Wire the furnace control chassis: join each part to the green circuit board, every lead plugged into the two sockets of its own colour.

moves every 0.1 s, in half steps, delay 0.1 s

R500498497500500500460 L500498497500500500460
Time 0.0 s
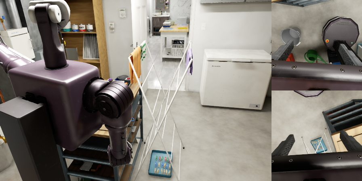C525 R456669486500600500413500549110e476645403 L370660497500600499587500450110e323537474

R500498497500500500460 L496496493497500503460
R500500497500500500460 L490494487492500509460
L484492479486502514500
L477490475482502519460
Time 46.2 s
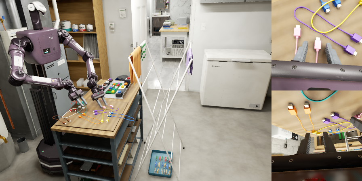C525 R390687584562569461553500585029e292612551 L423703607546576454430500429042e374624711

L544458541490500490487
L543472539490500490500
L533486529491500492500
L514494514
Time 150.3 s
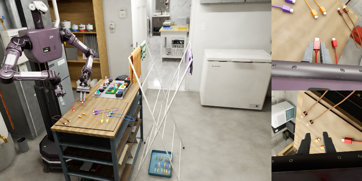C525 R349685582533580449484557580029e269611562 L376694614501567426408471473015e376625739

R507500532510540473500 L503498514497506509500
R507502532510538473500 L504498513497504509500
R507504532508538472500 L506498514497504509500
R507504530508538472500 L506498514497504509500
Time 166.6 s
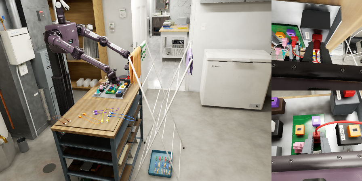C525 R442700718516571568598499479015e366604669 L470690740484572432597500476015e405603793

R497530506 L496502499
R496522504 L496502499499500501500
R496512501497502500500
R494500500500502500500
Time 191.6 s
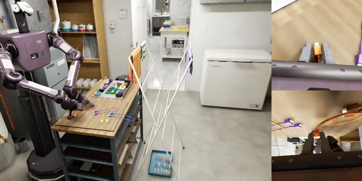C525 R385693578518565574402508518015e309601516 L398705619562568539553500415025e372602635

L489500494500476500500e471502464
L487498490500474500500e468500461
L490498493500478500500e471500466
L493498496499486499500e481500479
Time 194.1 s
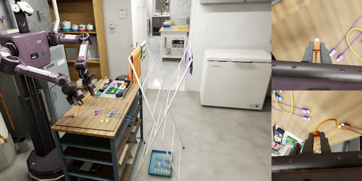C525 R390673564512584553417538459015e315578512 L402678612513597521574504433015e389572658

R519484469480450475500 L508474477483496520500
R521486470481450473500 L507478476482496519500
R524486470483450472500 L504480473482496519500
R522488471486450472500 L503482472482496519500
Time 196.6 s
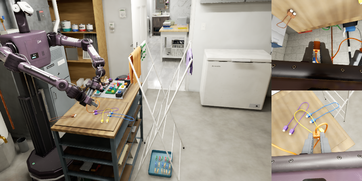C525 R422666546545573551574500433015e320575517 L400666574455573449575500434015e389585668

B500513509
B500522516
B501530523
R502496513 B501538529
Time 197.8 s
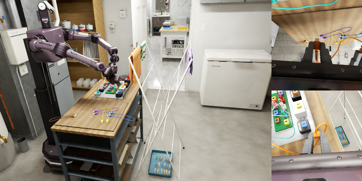C525 R456666641529573562590500457015e364574579 L428666662471573438590500457015e391585745

B500556543
B499551539
B500546535
B500540530
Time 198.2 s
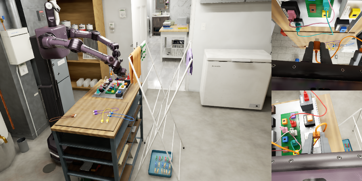C525 R462666690520573565595500470015e382575623 L431665707480573435595500470015e383585788

B501533525
B501524518
B500516512
hold
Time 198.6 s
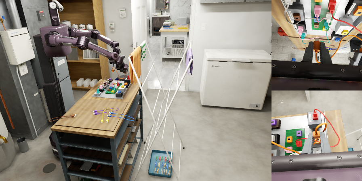C525 R464666712516574566597501476015e387575638 L432666727483573434597500476015e379585803

hold
hold
hold
hold
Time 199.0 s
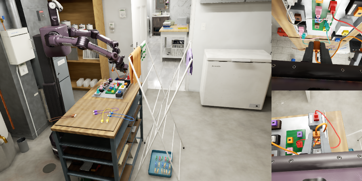C525 R464666711516573566597501476015e387575640 L431666726484573434597500476015e378585805

hold
hold
hold
hold
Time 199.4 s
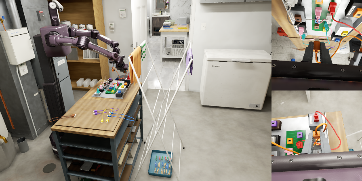C525 R464666713516573566597500476015e387575640 L432666727484573434597500476015e378585805

hold
hold
hold
R496510504 L497516503
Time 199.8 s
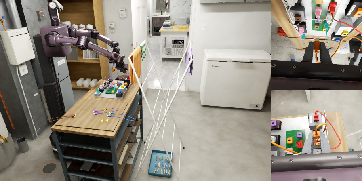C525 R464666712516573566597501476015e387575640 L432666727484573434597500476015e378585805

R497522506 L496536504
R497534506 L496554504497498500500
R497542506 L500562506
R497546506 L499564504
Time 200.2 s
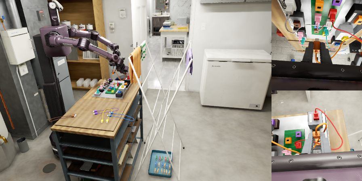C525 R464672713516573566597501476015e388579642 L432675728484572433597500477015e378588803

R497544503 L497558503
R496538501 L496546501
R496528501 L497532500
R496514501 L496516501
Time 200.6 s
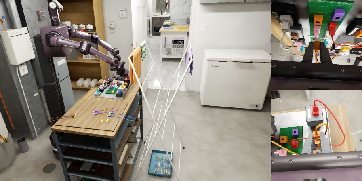C525 R464682714516573566597501476015e388586647 L432687728484572433597500477015e378595797

hold
hold
hold
hold
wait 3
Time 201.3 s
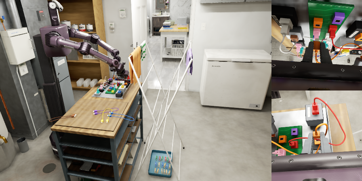C525 R464683714516573566597501476015e387588648 L432688728484572433597500477015e378596796

R496506504500498497500 L496508499
R496516510 L496520499
R494526511 L496526499
R494528509 L496528499500502500500e502510466
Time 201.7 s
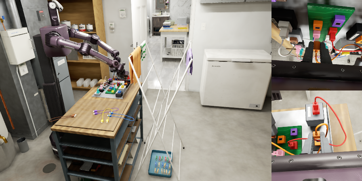C525 R464686716516573566597500477015e387592651 L432692728484572433597500477015e378598793

R496524507499498499500 L494526500
R496520504 L496520499499500499500
R494514503 L494518500
R496510499 L494514500
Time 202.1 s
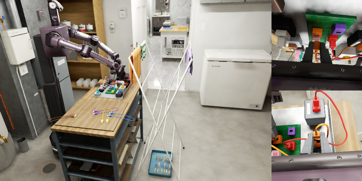C525 R464691717516573566598499478015e386596655 L432697728484572433597500476015e378599790

R496506499 L494510500
R493504499 L497508500
R496502499 L496510499
R496502499 L496510499
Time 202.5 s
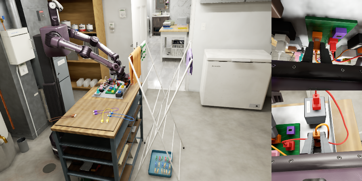C525 R464693717516573566598499478015e385598657 L432699728484571432597500476015e378601787

L496512499
hold
hold
hold
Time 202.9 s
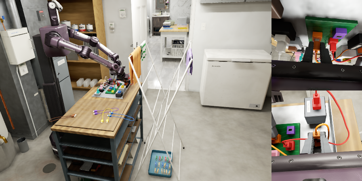C525 R463693717516573566598499478015e385599657 L432699728483571432597500476015e378602786

R499498499
R499494499
hold
R499496496
R498498487
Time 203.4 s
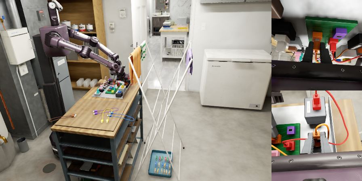C525 R463693717516573566598499478015e385598657 L432699728483571432597500476015e378602786

R500496477
R503496472 L496510499
R501498473
R498500484
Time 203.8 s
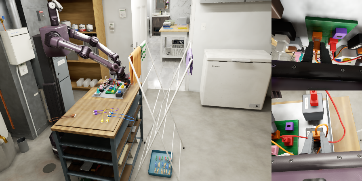C525 R464693712516573566598499478015e385598655 L432699728483571432597500476015e378602786

R497498497
R497496511
R495496520
R496498516
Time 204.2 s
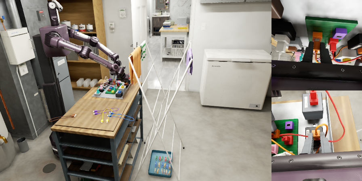C525 R464693713516573566598499478015e385598655 L432699728483571432597500476015e378602786

R497500506
R497504500
R496508499
R496508499
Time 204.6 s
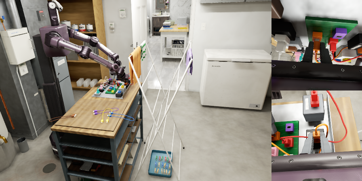C525 R464693714516573566598499478015e385599656 L432699728483571432597500476015e378602786

R496508499
hold
hold
R497496500
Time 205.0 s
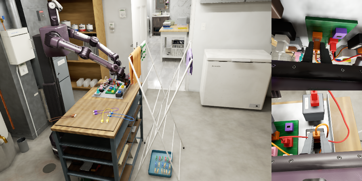C525 R464694714516573567598499478015e385600657 L432699728484571432597499476015e378602786

R497484500
R497478506
R499478510
R500484514
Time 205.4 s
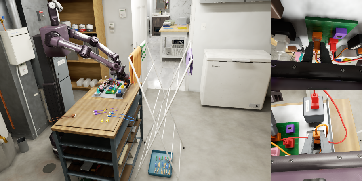C525 R464691715516573566598499478015e386597655 L432699728483571432597500476015e378602786

R502486516
R500490511
hold
hold
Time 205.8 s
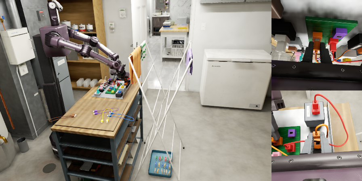C525 R465689718516573566598499478015e386595656 L432699728483571432597500476015e378602786

hold
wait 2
R499500496
hold
hold
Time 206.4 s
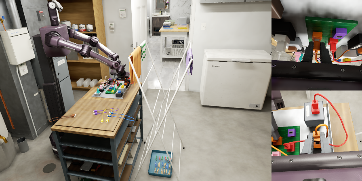C525 R465689717516573566598499478015e386596656 L432699728483571432597500476015e378602786

hold
L496518499500500500500
L496526496499500501500
L494532494
L494534492506498497500
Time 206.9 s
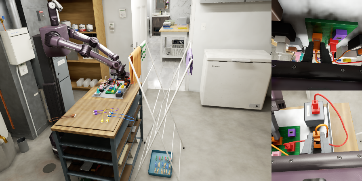C525 R465689717516573566598499478015e386596656 L432700728482569430597500475015e378603783

hold
L494524494
L496512496503498500500
L496500499500498500500
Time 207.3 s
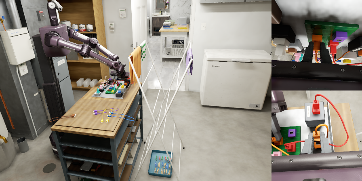C525 R464689718516573566598499478015e386596657 L432701728483569430597500476015e377605782

L496498499
Le500500500
hold
hold
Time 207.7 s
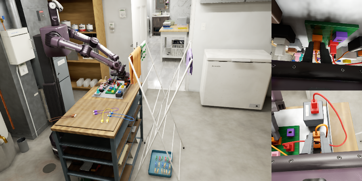C525 R465689717516573566598499478015e386595656 L432701728483569430597500476015e378604785

L496496499
L497496500497500500500
hold
hold
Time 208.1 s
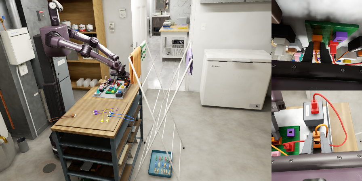C525 R465689717516573566598499478015e387595656 L432701728483569430597500476015e377604785

hold
L497498500
L497500500500500500514
hold
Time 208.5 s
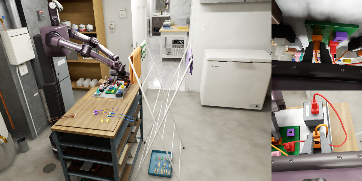C525 R465689717516573566598499478015e387595656 L432701728482568429597500476015e377604784

hold
hold
hold
hold
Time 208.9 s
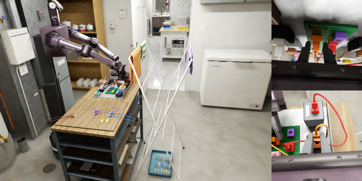C525 R465689717516573566598499478015e386595656 L432701728482568429597500476029e377604784

R494496500 L493494501
L497484511501498499500
L504472521500498497500
L519454524500496494500
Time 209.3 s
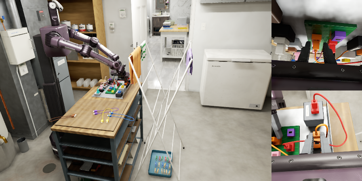C525 R465689717516573566598499478015e386595656 L433699730484569429597499477029e378602788

L533442521503492491471
L547440507503488489500
L555450487503486486500
L558466467503488486500
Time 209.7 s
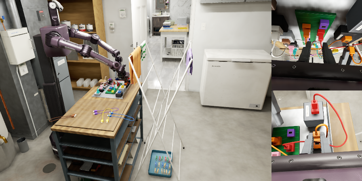C525 R465689718516573566598499478015e386595656 L444687732495571430598491485012e379595795

L555482453501490487500
L539504449500492492500
L524518453500494494500
R494496500501500501500 L505520466
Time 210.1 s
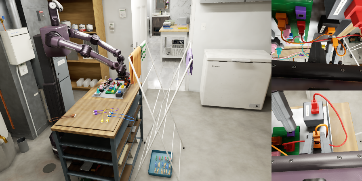C525 R465689717516573566598499478015e386595656 L454688721504572430598485490000e380598782

R493496499 L494516477
R491498497 L489514483
R494500494 L489512486
R494502492 L487512487
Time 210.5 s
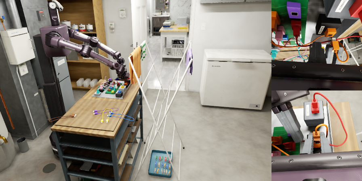C525 R465690717515573567598500478015e386596656 L454691717505572430598485491000e380600776

R493504490 L489512486
R491504489 L490510487
R491504492 L487506487
R491502494 L489502492e496508490
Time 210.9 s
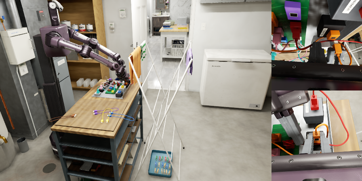C525 R465691715515573567598500478015e386596655 L453694714505572430598485491000e378603770

R494500497 L490500496e497506494
Le496506493
hold
L492496503
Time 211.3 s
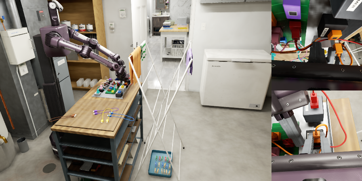C525 R465692714515573567598500478015e386597655 L453695713505572430598485491000e378604770

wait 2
R494496500
R494498500500502500500
R492500500
R492502500
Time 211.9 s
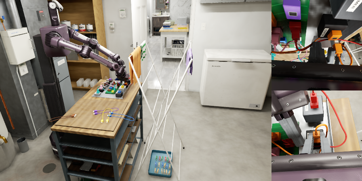C525 R464692714516573566597500477015e386597654 L453695713505572430598485491000e378604770

R494502500499500499500
R494504500
R494508500
R494508500
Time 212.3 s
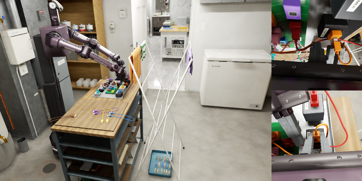C525 R464694714516573566597499477015e385598655 L453695713505572430598485491000e378604770

R494506500
R494506500
R494506500
hold
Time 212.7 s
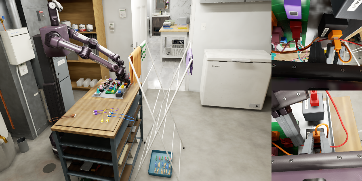C525 R464694714516573567597499477015e385599656 L453695713505572430598484491000e378604770

hold
R496514501
R494522503500500500500
R496526504
